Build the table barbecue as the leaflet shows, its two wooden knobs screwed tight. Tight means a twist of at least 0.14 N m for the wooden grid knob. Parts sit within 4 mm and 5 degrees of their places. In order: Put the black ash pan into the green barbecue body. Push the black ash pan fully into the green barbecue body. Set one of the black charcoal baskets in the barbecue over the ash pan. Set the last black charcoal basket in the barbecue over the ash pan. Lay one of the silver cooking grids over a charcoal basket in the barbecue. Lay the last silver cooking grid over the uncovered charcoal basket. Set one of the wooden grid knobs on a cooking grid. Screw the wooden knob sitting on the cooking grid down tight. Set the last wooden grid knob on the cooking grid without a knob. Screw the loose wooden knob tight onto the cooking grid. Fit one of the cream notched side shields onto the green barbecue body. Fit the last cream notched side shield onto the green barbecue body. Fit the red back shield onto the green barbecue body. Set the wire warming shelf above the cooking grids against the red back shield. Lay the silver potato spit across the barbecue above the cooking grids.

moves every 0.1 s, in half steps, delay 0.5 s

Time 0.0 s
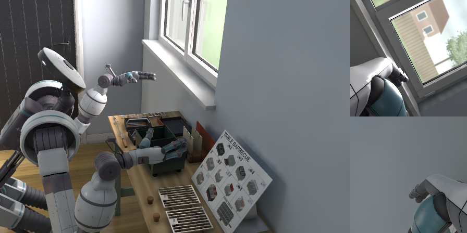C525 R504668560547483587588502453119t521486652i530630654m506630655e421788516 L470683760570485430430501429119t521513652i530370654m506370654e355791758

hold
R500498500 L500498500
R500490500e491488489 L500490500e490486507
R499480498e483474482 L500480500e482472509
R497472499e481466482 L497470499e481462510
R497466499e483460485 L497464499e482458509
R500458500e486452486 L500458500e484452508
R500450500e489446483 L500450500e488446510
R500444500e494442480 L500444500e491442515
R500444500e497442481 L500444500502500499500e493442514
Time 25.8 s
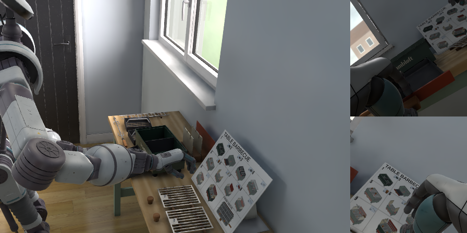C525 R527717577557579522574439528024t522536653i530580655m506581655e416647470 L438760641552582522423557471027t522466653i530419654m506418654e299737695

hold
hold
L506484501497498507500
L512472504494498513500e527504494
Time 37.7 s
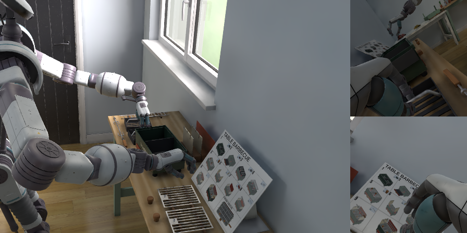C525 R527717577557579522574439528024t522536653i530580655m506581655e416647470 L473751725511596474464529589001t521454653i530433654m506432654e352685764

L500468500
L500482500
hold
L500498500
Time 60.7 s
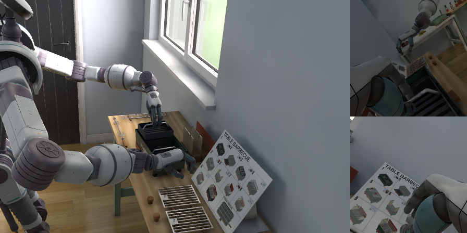C525 R527717576557579522574439528024t522536653i530580655m506581655e416647470 L491717682515595473466531589001t522453653i529431654m506431654e372678758

L500510500
L500510500
L498510501
L498510501
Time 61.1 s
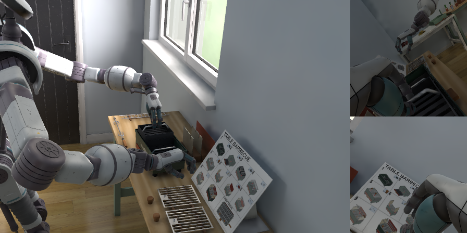C525 R527717576557579522574439528024t522536653i530580655m506581655e416647470 L491719682515595473467531589001t522453653i529431654m506431654e371679758

L500510500
L500510500
L500510500
L500510500
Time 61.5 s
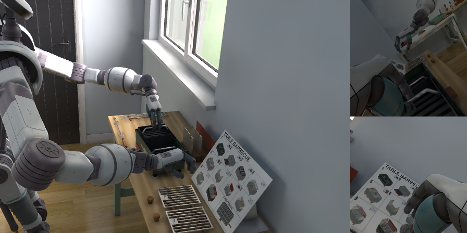C525 R527717577557579522574439528024t522536653i530580655m506581655e416647470 L491722682515595473467531589001t522453653i529431654m506431654e371680757

L500510500
L500508500
L500510500
L500510500
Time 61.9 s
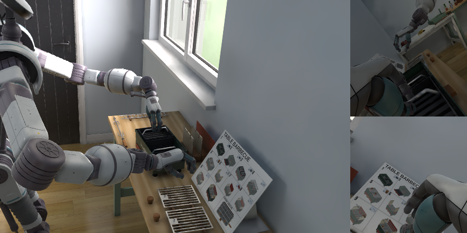C525 R527717577557579522574439528024t522536653i530580655m506581655e416647470 L491724682515595473467531589001t522453653i529431654m506431654e371682757

L500510500
L500510500
L500510500
L498510501
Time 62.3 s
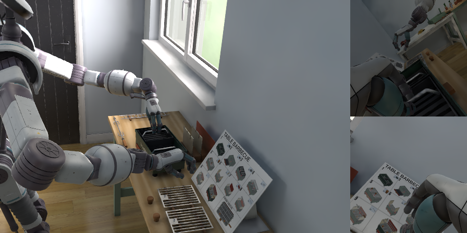C525 R527717577557579522574439528024t522536653i530580655m506581655e416647470 L491727682515595473466531589001t522453653i529431654m506431654e371683756

L500510500
L500510500e501498502
L499510498
L500508500
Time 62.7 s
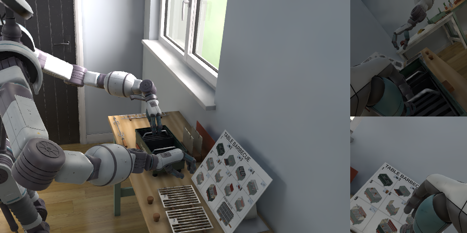C525 R527717577557579522574439528024t522536653i530580655m506581655e416647470 L491729682515595473467531589001t522453653i529431654m506431654e371684755

L500510500
L500510500
L498510501
L498510501
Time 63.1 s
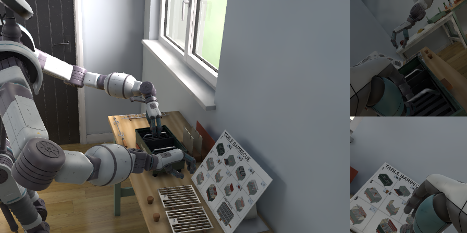C525 R527717577557579522574439528024t522536653i530580655m506581655e416647470 L491732682515595473466531589001t522453653i529431654m506431654e370685755

L500508500
L500504500
hold
hold
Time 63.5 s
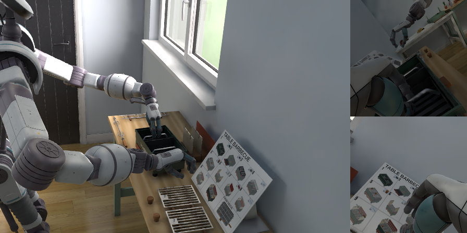C525 R527717577557579522574439528024t522536653i530580655m506581655e416647470 L491734682515595473467531589001t522453653i529431654m506431654e370685754

hold
Li500513494m500505498
Li500512495
L500494500m500503499
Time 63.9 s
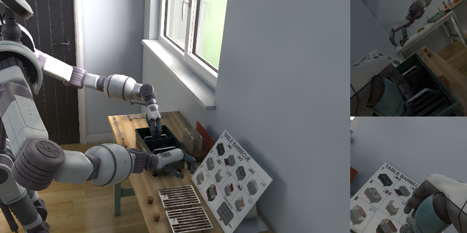C525 R527717576557579522574438528024t522536653i530580655m506581655e416647470 L491736682515595473467531589000t522452652i529431654m506431654e370686754

hold
L500496500
hold
Lt502484493
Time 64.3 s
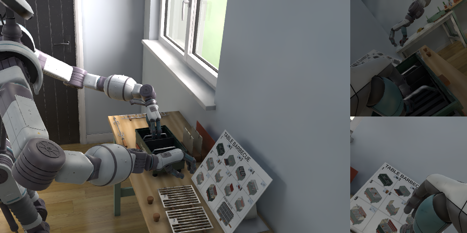C525 R527717577557579522574439528024t522536653i530580655m506581655e416647470 L491736682515595473466531589000t522446651i530434653m506435652e370686754

Lt501487495i499509496
Lt501495499i500504499m500501500
Lt500501500i501500500m500499500
Li501500500
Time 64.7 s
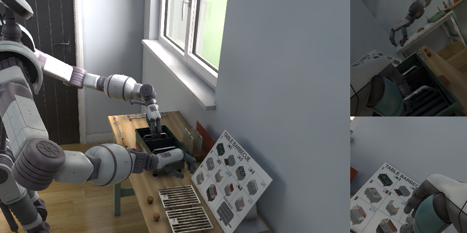C525 R527717577557579522574439528024t522536653i530580655m506581655e416647470 L491736682515595473466531589000t522446651i530434653m506436652e370686754

Lt500500499i500500499
Lt500499499i499499499m500499499
Lt500501500i499497500m500497500
Lt500507500i500493500m500490500
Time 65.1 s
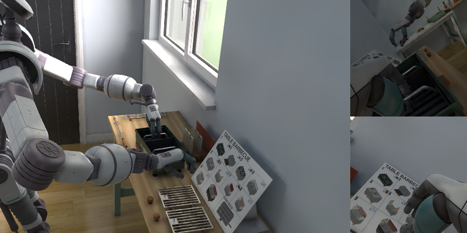C525 R527717577557579522574439528024t522536653i530580655m506581655e416647470 L491736682515595473466531589000t522447651i530434653m506435653e370686754

Lt500514501i500488501m500486501
Lt500515501i500488501m500486501
Lt500509501i500494501m500494501
Lt500502501i500499501m500500501
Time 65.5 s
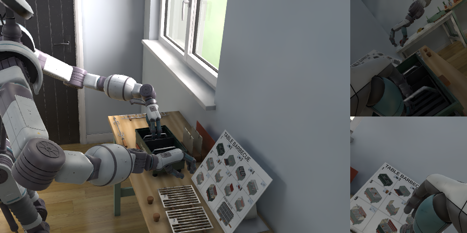C525 R527717577557579522574439528024t522536653i530580655m506581655e416647470 L491736682515595473466531589000t522450651i530432653m506433653e370686754

hold
Li500501500
hold
hold
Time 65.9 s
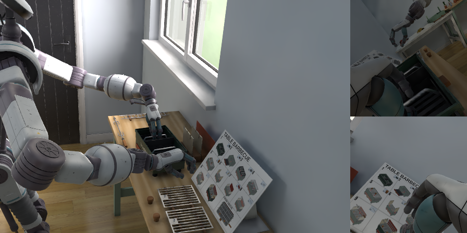C525 R527717576557579522574438528024t522536653i530580655m506581655e416647470 L491735682515595473467531589022t522462652i530420654m506420654e370686754

hold
hold
L500502500
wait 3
R478498493493486504500 L500470500
R456498488486468507500 L498438501
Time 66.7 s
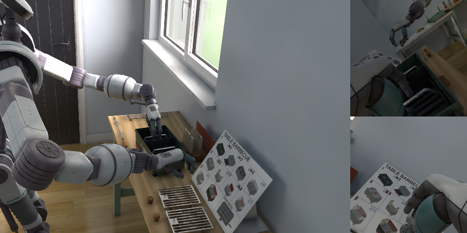C525 R527717576557579522574439528024t522536653i530580655m506581655e416647470 L491736682515595473466531589025t522465653i530420655m506419655e370686754

R444494499481454510500 L490412518499494498500e484462534
R446498516477450513500 L479418530497488499500e468464543
R464500521483462511500 L480448535497486499500
R485500517492478506500 L488480525497490499500
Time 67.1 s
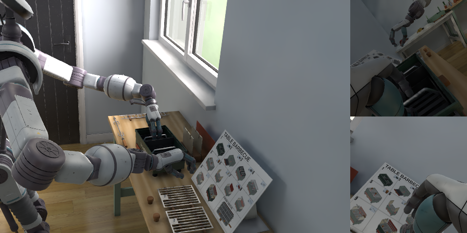C525 R527717577557579522574439529024t522536653i530580655m506581655e416647470 L491736682515595473466531589025t522465653i530420655m506419655e370686754

R497504509496486505500 L495502518497494499500
R502504506497490502500 L495500515497494499500
R501502504497490502500 L493498514498494501500
R497504507497490502500 L491500515498494501500
